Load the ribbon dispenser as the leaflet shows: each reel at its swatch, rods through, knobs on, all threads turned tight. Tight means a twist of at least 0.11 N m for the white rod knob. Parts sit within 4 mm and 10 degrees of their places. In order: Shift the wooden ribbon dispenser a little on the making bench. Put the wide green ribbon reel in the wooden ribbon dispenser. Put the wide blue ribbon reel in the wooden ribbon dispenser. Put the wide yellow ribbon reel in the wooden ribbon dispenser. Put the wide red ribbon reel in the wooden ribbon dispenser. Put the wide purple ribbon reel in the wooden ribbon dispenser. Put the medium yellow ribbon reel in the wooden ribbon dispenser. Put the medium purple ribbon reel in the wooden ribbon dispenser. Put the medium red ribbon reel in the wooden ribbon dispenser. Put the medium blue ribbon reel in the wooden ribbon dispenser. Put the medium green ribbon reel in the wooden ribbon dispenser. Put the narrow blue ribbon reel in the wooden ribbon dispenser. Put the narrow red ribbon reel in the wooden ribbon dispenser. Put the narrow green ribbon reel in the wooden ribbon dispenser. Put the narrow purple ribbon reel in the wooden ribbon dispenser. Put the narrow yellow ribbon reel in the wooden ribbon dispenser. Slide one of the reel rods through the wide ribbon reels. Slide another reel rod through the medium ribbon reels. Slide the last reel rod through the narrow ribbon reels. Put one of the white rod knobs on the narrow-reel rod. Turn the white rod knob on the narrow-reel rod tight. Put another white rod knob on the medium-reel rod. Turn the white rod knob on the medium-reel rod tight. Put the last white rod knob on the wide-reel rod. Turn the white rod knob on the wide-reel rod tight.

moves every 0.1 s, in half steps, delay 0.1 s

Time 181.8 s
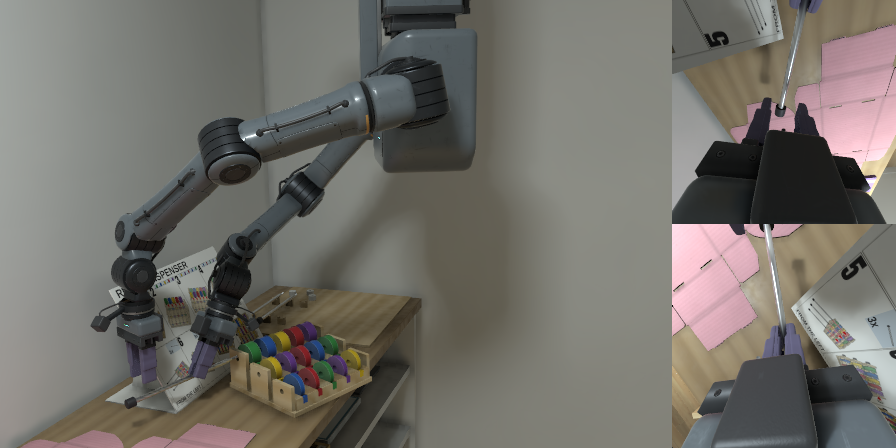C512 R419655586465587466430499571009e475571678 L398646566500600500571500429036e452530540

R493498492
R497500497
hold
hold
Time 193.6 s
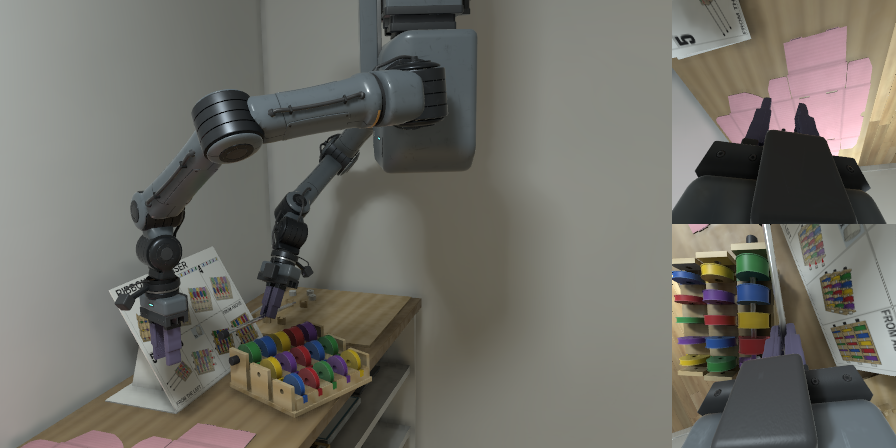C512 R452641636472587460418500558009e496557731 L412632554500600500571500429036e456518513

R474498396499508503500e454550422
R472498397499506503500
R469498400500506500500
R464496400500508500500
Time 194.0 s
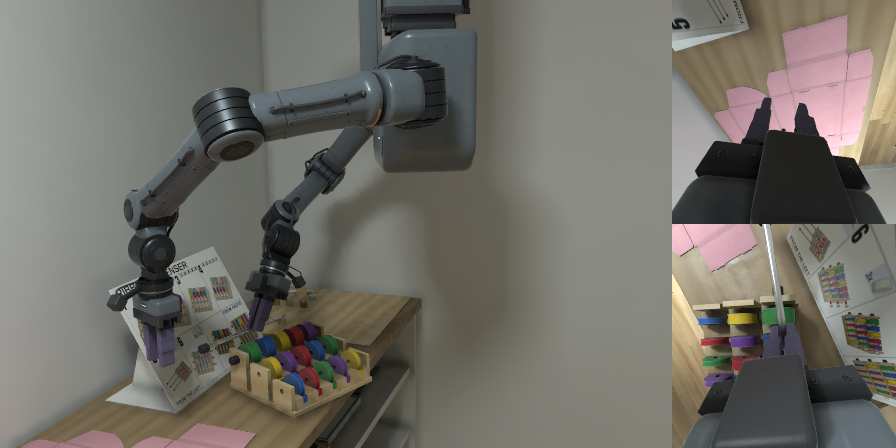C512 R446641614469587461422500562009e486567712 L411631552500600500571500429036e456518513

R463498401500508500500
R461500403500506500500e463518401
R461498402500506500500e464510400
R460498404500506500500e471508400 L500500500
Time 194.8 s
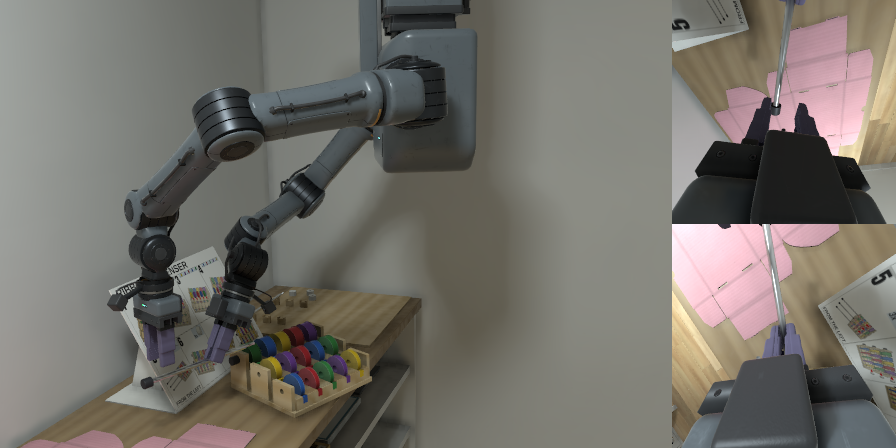C512 R430643573465587465428500570009e475572671 L411631552500600500571500429036e457518513

R492552480 L500522500
R498560494498500501500 L501538502
R503560503 L500552500
R509544512 L500556500e496534523
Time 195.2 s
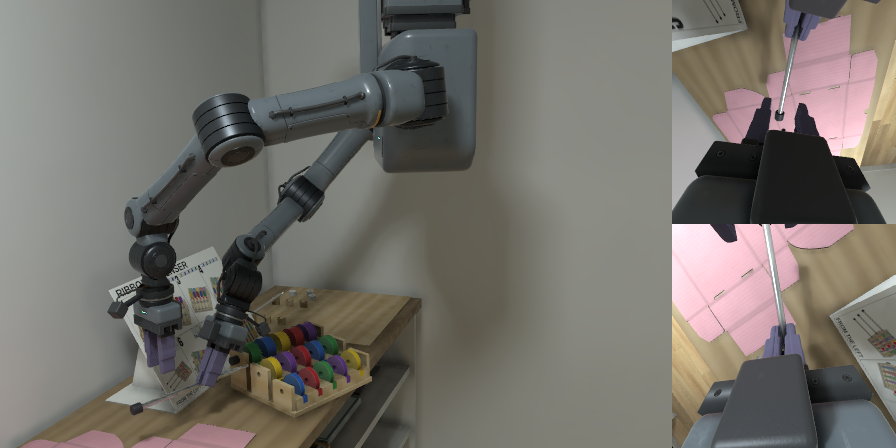C512 R428655568465587465429500571009e477573664 L411638552500600500571500429036e456523515

R512522513 L501554502e495532526
R510508513 L501542502
R508504510 L500528500
L499514498
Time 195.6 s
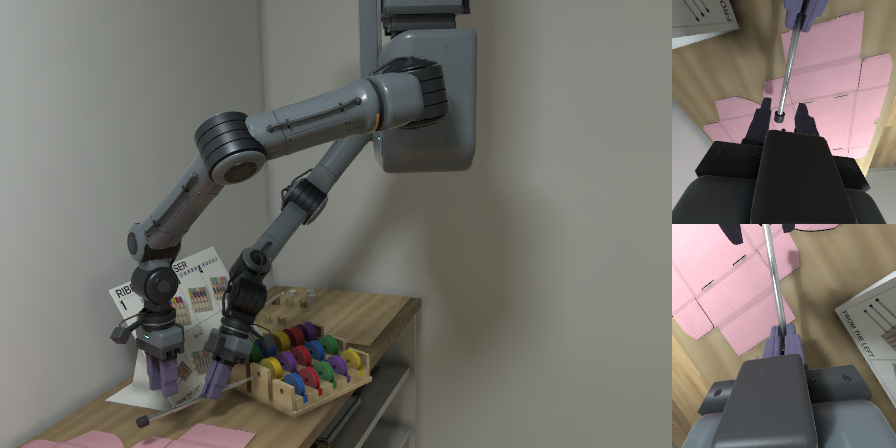C512 R430659571465587465429500571009e478574666 L412648552500600500571500429036e456529519

hold
R500498500
hold
hold
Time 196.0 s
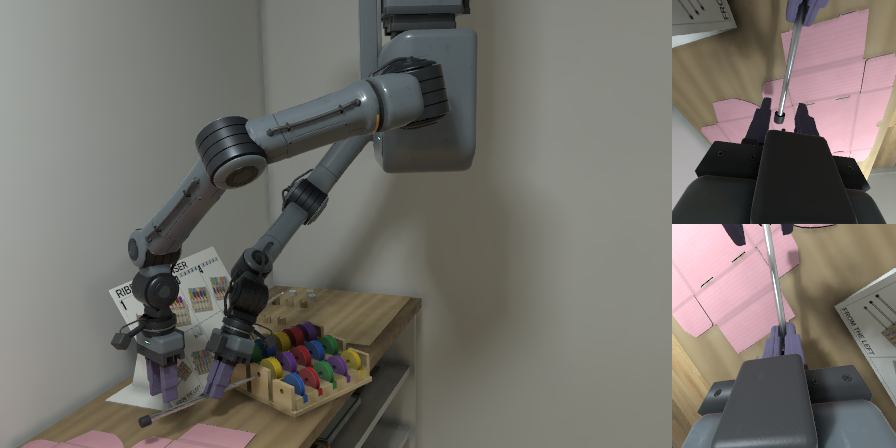C512 R431659571465587465429500571009e478574667 L411649552500600500571500429036e456529519

hold
hold
R500500500
hold
L498500501
hold
L501500502
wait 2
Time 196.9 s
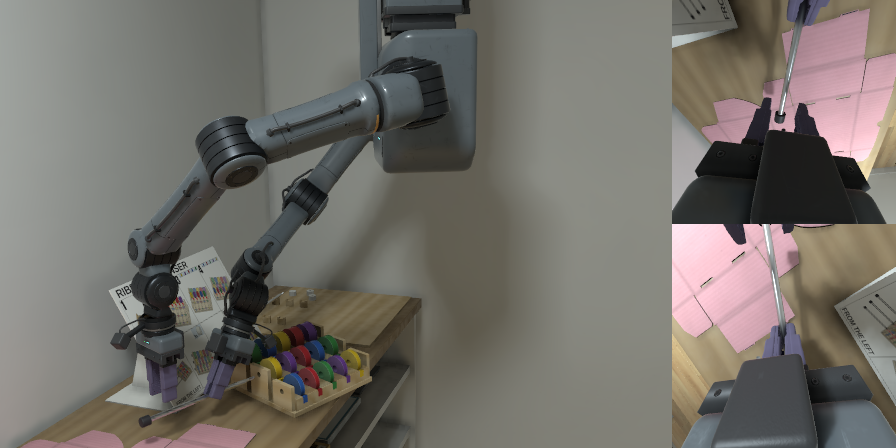C512 R431659571465587465429500571009e478574667 L411649552500600500571500429036e456529520

R503498501
R505496502
R507498508
R508500510
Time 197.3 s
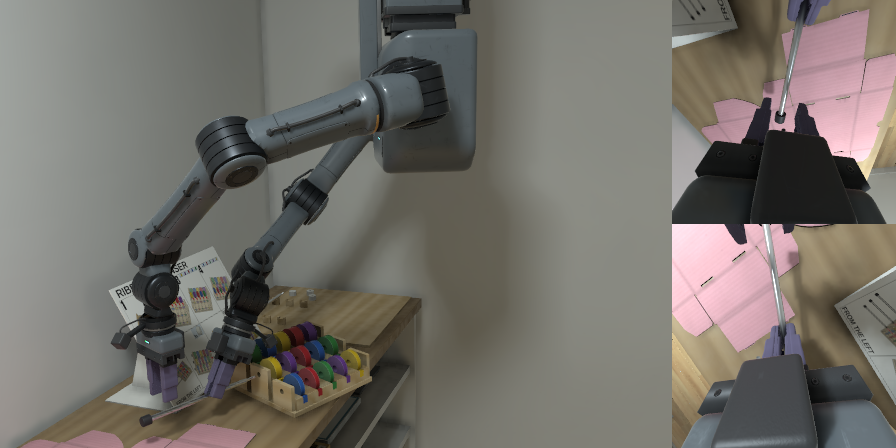C512 R431659572465587465429500571009e478575668 L411649552500600500571500429036e456529520

R508500510
R507500506
R507500506
R507500506
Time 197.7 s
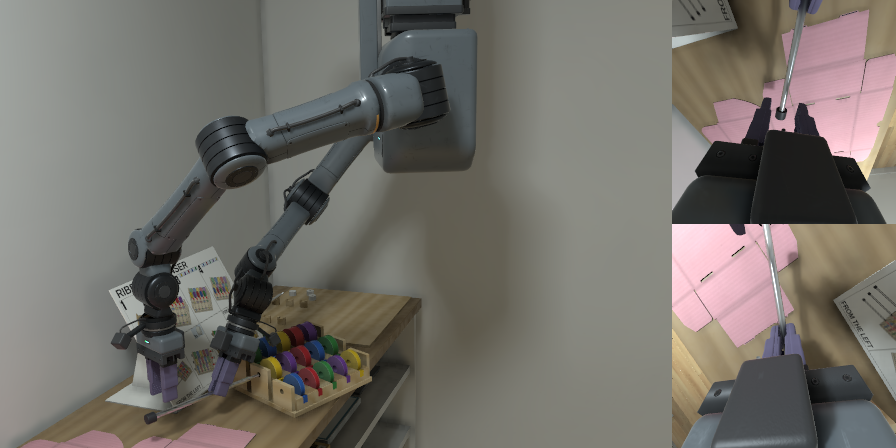C512 R433659573465587465429500571009e479575670 L411649552500600500571500429036e456529520

hold
hold
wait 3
R498500501
hold
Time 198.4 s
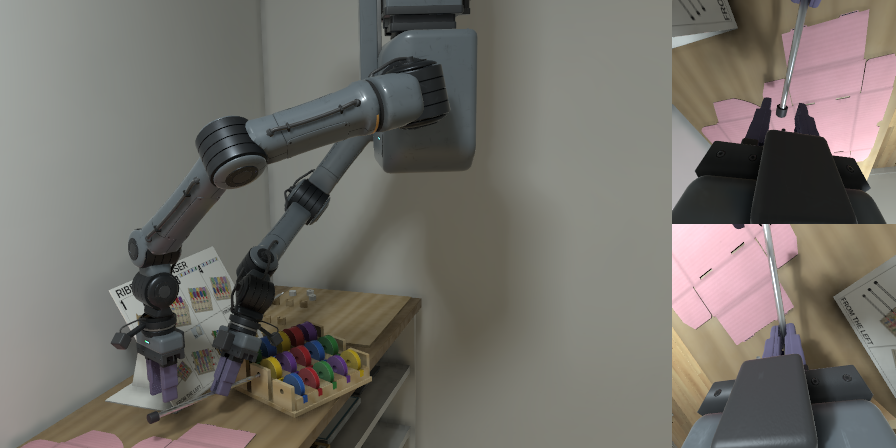C512 R434659574465587465429500571009e479575671 L411649552500600500571500429036e456529520

hold
hold
R505498507e497496508 L503502501
R512498513e498498516 L506506504499500498500
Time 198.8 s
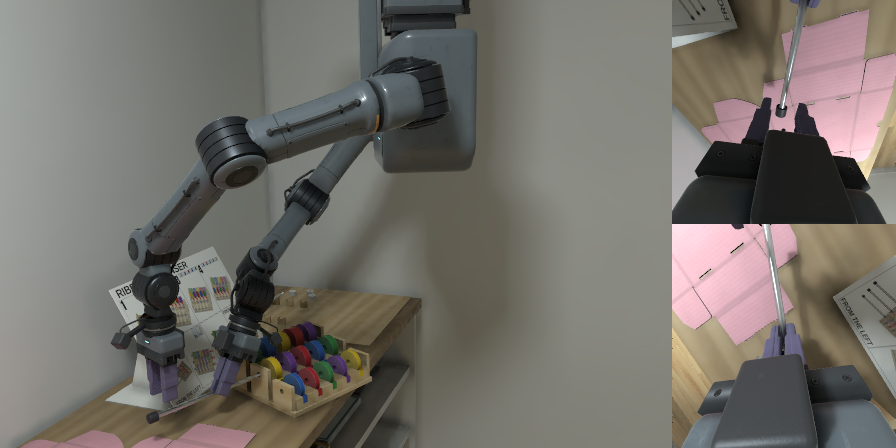C512 R434659574465587465429500571009e479575672 L412649552500600500571500429036e456529520

R515500516 L508506510
R519500516 L512506513
R524500523 L514506514
R528500527 L517508515
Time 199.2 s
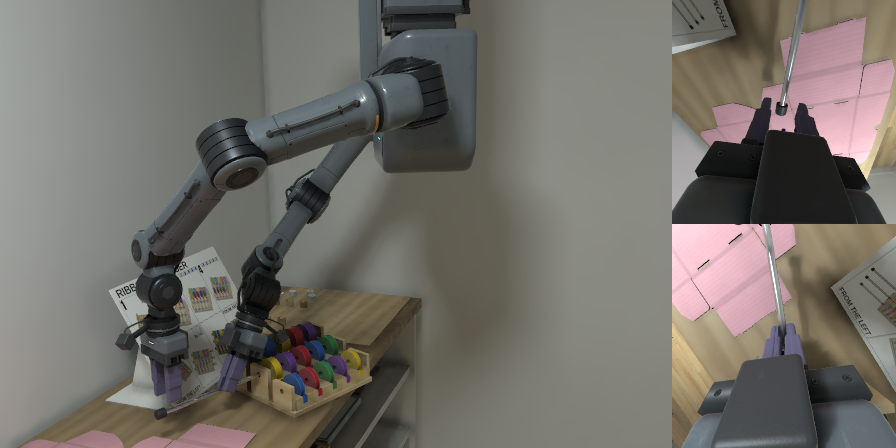C512 R438659578465587465429500571009e480576677 L414651554501600500571499429036e456530521

R532502532 L517512517
R532500530 L517514517
R528502527 L514518514
R519502520 L507522508
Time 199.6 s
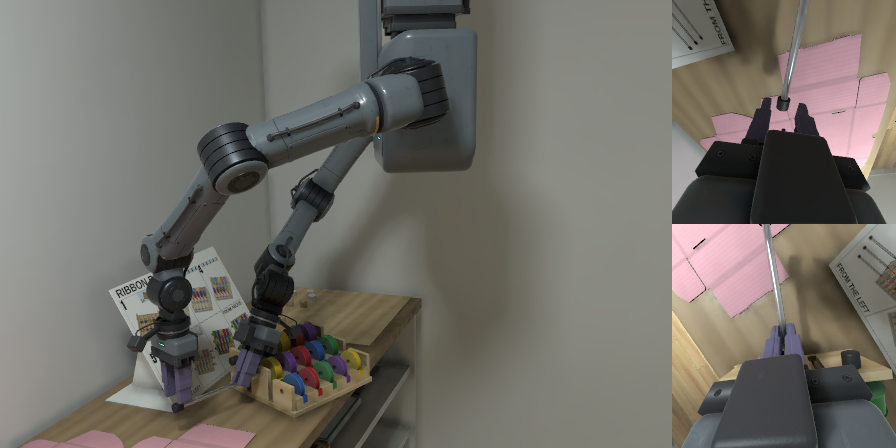C512 R445659585465587465429500571009e482576685 L418654558500600500571500429036e456532522

R512502513 L503526503
R507502506 L501528502500500500464
L500520500
L502512499
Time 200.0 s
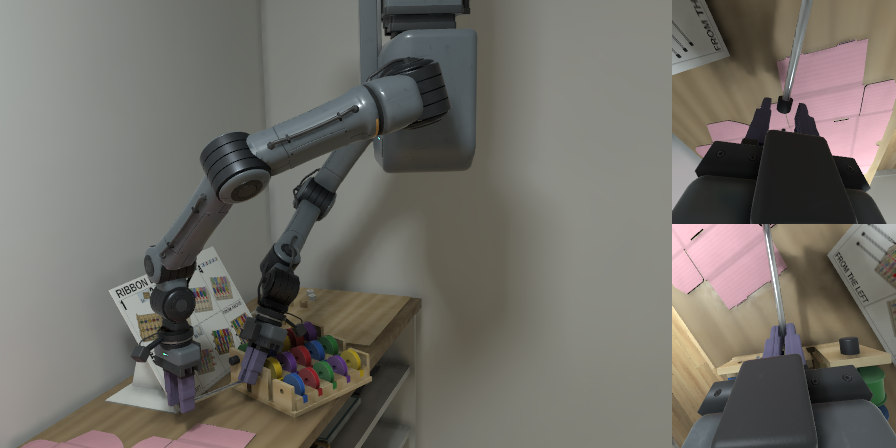C512 R446659587465587465429500571009e483576687 L418659558501600500571499429031e457536524

hold
L500502500
R500500500498502501500
hold
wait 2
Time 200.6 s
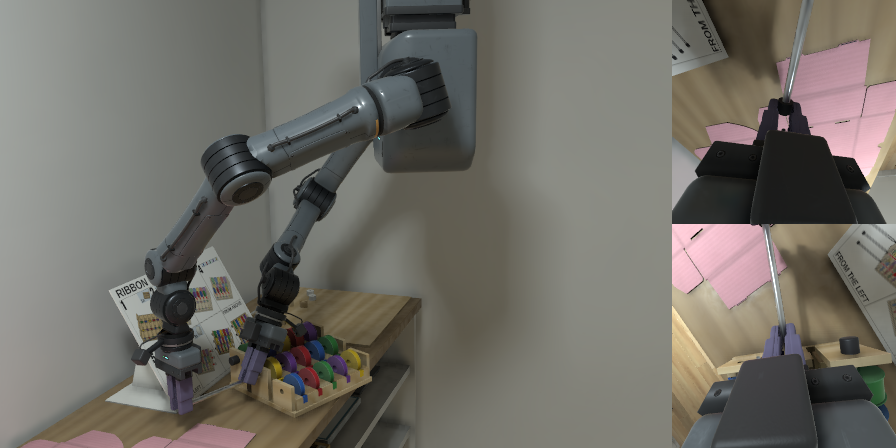C512 R446659587465587465429500571009e483576687 L418660558501600500571499429019e457537524

R500500500498500501513
hold
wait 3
R500500500
R500488500
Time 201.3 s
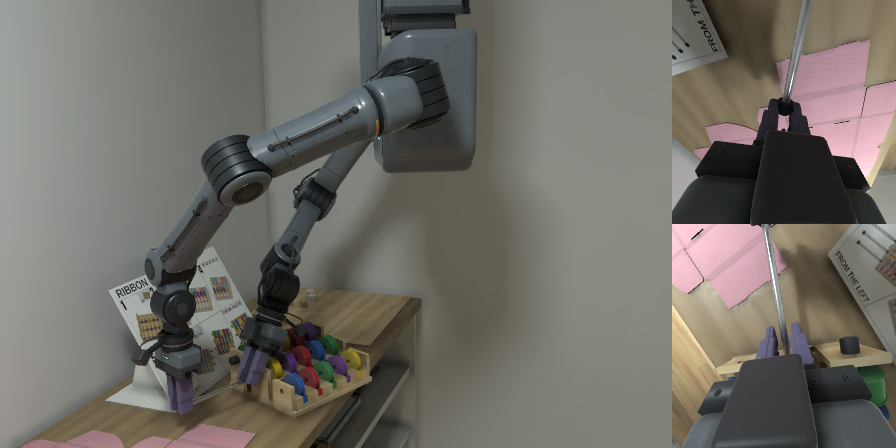C512 R446659587465587465429500571022e483576687 L418660558501600500571499429019e457537524

R500466500e493492509
R500442500e491488514
R499418503e494490517
R501418519e500492528 L503498503
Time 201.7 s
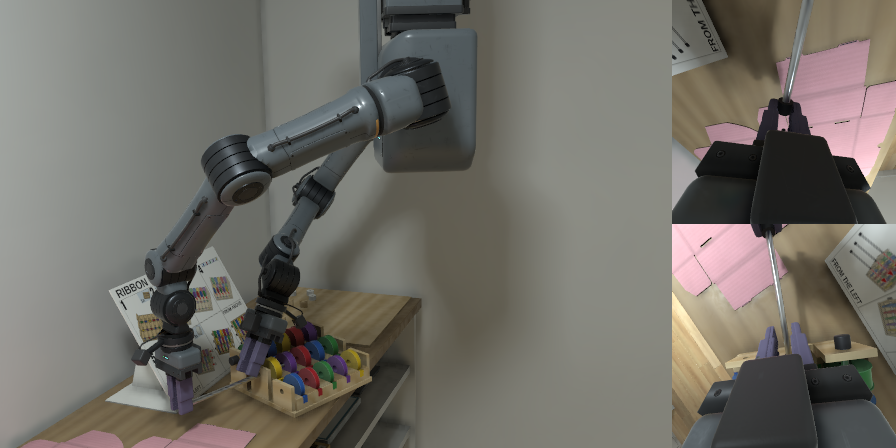C512 R446650587465587464429500571022e482574691 L418660558501600500571499429019e457537524

R506438541502498499500 L509494507499500503500
R512466568502494499512 L516494517
R517488590500492500500 L522498523
R517500603500492500500e526462597 L529500529
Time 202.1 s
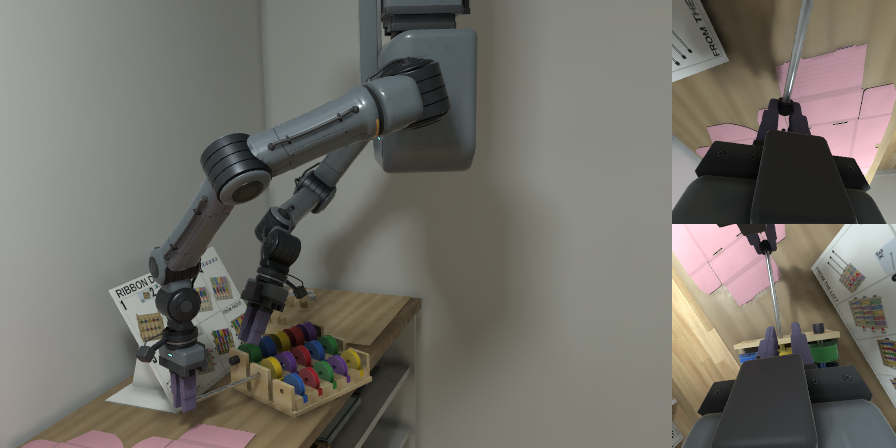C512 R448638598466587464427500569022e485571705 L420659561499600499571500429019e457536524

R518502605500492500500e530456596 L535500533
R516502604500492500500e537452593 L536500537
R518504605500492500500e541450587 L537500539
R518504605500492500500 L536500537
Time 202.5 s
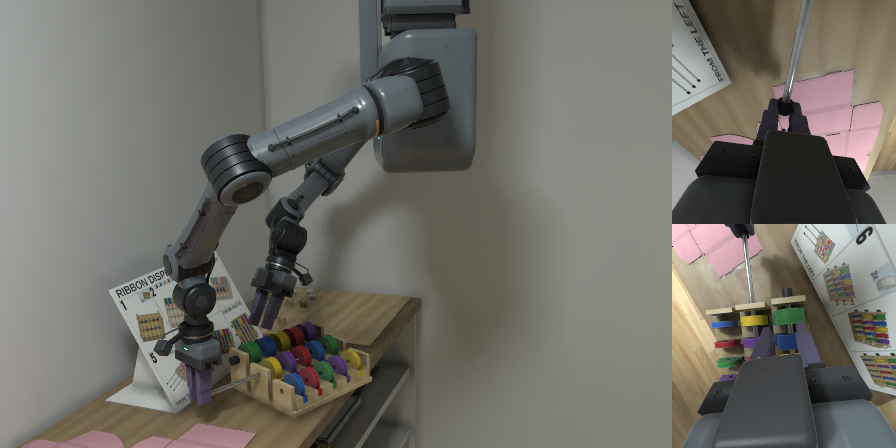C512 R452638621468587462423500564034e493560725 L428659568499600499571500429019e457537525

R516504605500492500500 L538500536
R514504604500492500500 L536500537
R509504604499492498500 L536500535
R505506604500492500500 L532500532
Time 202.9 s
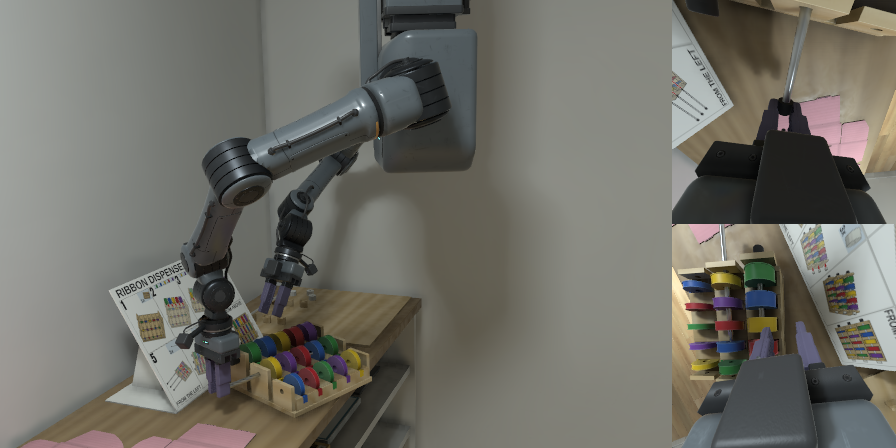C512 R455639644471587460419500559034e503548740 L436659577499600499571500429019e457539527

R500508603500492500500 L529500529
R498510604500492500500 L527500526
R494510604500492500500 L522500523
R492512604500492500500 L518500519
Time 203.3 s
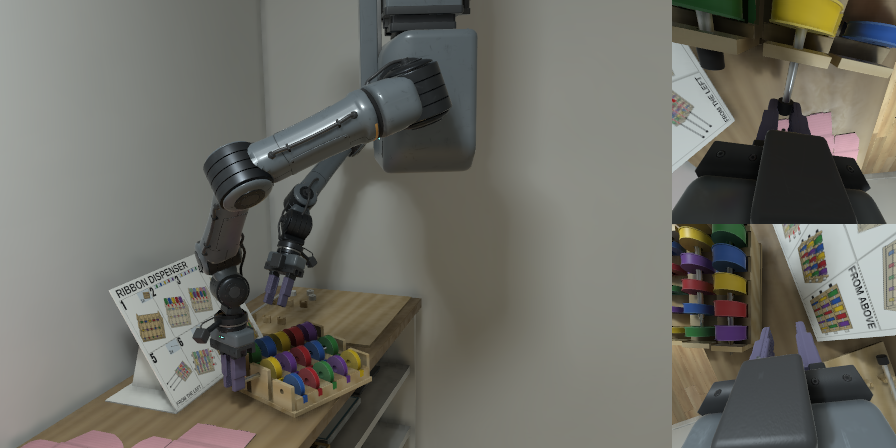C512 R455641667473587458416500554034e511536748 L442659583499600499571500429019e457540530

R488512604500492500500 L514498514
R485514603500492500500 L511498511
R482514602500492500500 L508500510
R481514602500492500500 L507500508
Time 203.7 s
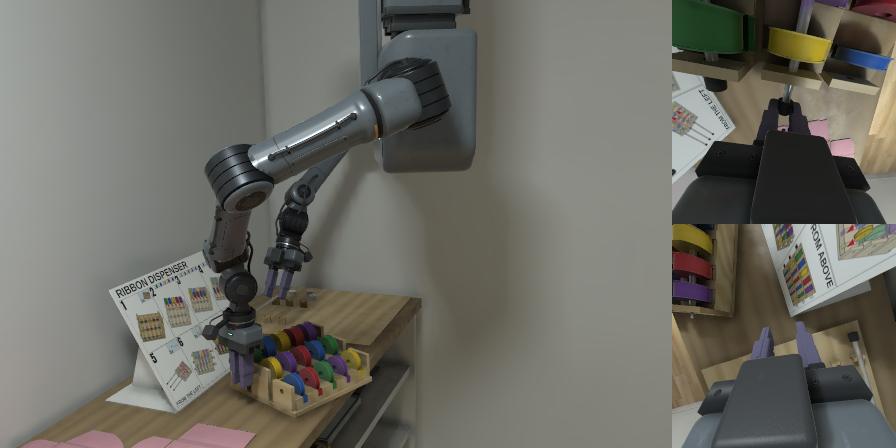C512 R453644690476587456413500549034e515530751 L445659586499600499571500429019e457541531

R481514604502492499500 L507500506
R481516602502492499500e488496498 L504500505
R481516602500492500500
R479514603500492500500
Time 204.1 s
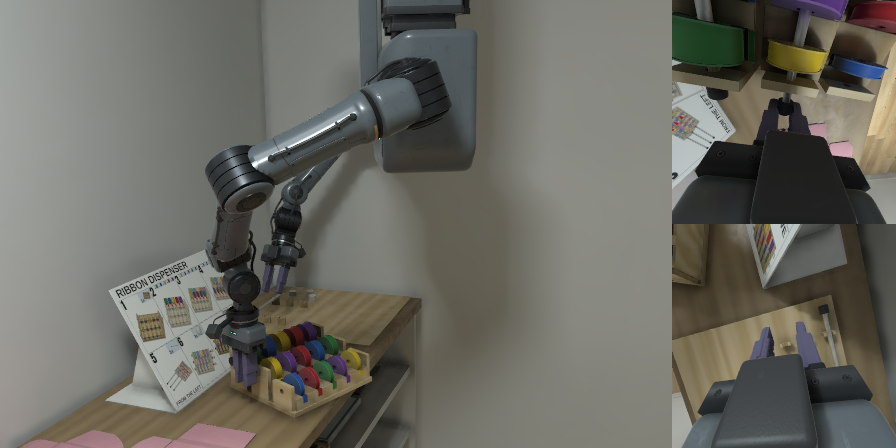C512 R448647713479587455410500543034e513530750 L446659587499600499571500429019e457541532

R483516604500492500500
R482516602500492500500
R483518597502492499500
R484524579502494499500
